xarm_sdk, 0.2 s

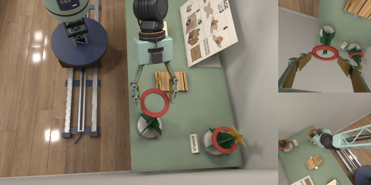R 946 168 277, 69 -14 -71, 19 98 0, 118. Base. Camera 1125 -42 1042, -28 20 -94, 38 92 8
arm.set_servo_cartesian([945.9, 168.5, 276.9, -179.9, 45.0, 168.8])
arm.set_gripper_position(572)
base.move(0.0, 0.0, 0.0)

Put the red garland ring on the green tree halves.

arm.set_servo_cartesian([980.7, 163.4, 279.0, -179.9, 45.9, 162.8])
arm.set_gripper_position(531)
base.move(-0.1, 0.0, 0.0)
